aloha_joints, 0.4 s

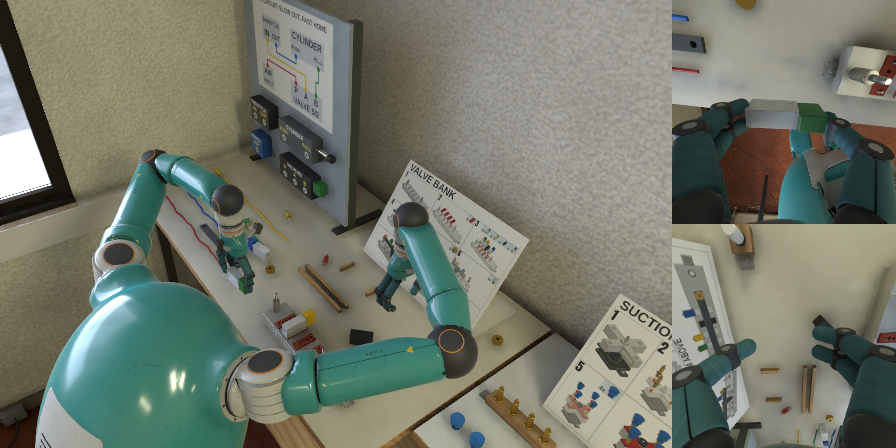R joints 111 75 -60 102 -77 103 69, 504 -241 127, 0 0 -100, -97 25 0, 59, tips 0 -38 137, 12 37 138, -12 38 138. L joints 115 69 -58 138 -69 96 -3, 327 132 100, 0 0 -100, -19 -98 0, 79, tips 0 50 146, 12 -46 146, -12 -46 146. Torso joints 377. Base. Camera -302 -701 1048, 61 50 -61, 64 -77 1
[2.008, 1.196, -1.015, 2.405, -1.200, 1.669, -0.054, 0.62, 0.000, 0.050, 0.146, 0.012, -0.046, 0.146, -0.012, -0.046, 0.146, 1.935, 1.314, -1.049, 1.777, -1.350, 1.806, 1.207, 0.46, 0.000, -0.038, 0.137, 0.012, 0.037, 0.138, -0.012, 0.038, 0.138, 0.377, 0.000, 0.000, 0.000]

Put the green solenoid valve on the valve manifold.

[2.186, 1.040, -1.102, 2.254, -1.140, 1.667, 0.462, 0.51, 0.000, 0.031, 0.144, 0.012, -0.031, 0.145, -0.012, -0.032, 0.145, 1.936, 1.314, -1.048, 1.778, -1.350, 1.807, 1.208, 0.46, 0.000, -0.039, 0.136, 0.012, 0.037, 0.138, -0.012, 0.039, 0.139, 0.377, 0.000, 0.000, 0.000]
